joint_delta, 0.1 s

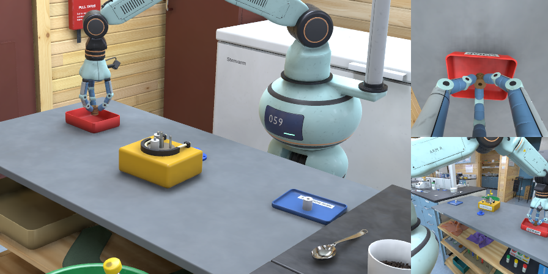R joints 37 57 60 2 57 -102, 520 -401 58, 1 -2 -100, 44 90 -2, 16, tips 0 -15 146, 15 8 146, -14 8 146. Torso joints 312. Base. Camera 1761 1098 680, -72 -61 -35, -66 75 5

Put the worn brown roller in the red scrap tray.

R499515501500483500486t500516492i483489489m517490490 B500500500
